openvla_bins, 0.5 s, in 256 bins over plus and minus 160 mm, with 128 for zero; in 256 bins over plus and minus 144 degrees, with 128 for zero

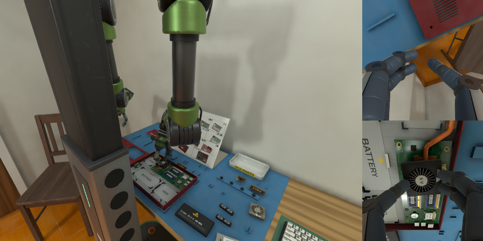R -96 216 922, 1 91 43, 58 -35 74, 43, tips 0 -29 145, 12 31 146, -12 31 146. L -448 30 1260, 0 91 41, -95 13 -28, 15, tips 0 16 146, 12 -16 147, -12 -16 146. Base. Camera 652, 0 -91 -41

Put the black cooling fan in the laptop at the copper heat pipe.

80 123 173 127 132 130 57 128 128 128 128 128 128 128 128 128 128 128 128 128 128 128 30 128 128 128 128 128 128 128 128 128 128 128 128
